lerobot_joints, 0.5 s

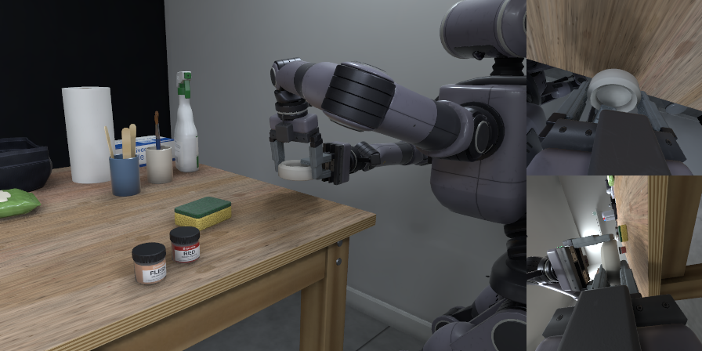R joints 65 -14 -85 78 -142 6 -64, 337 334 58, 5 100 0, 0 0 -100, 23. L joints -4 106 16 117 -62 86 -51, 339 367 64, 3 -20 -98, 99 16 0, 87. Torso joints 280. Camera -282 1052 286, 71 -66 -25, -68 -73 0
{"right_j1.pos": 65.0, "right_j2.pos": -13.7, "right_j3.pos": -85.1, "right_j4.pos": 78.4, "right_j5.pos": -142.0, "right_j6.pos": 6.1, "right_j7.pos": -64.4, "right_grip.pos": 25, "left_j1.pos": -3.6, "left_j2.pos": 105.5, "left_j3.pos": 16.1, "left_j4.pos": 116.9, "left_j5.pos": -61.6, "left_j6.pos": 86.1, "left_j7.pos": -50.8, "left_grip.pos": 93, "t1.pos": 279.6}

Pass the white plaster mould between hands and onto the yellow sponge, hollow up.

{"right_j1.pos": 65.0, "right_j2.pos": -13.3, "right_j3.pos": -85.0, "right_j4.pos": 78.9, "right_j5.pos": -142.0, "right_j6.pos": 6.2, "right_j7.pos": -64.5, "right_grip.pos": 56, "left_j1.pos": -3.7, "left_j2.pos": 105.6, "left_j3.pos": 16.2, "left_j4.pos": 117.0, "left_j5.pos": -61.4, "left_j6.pos": 86.2, "left_j7.pos": -51.0, "left_grip.pos": 82, "t1.pos": 279.7}
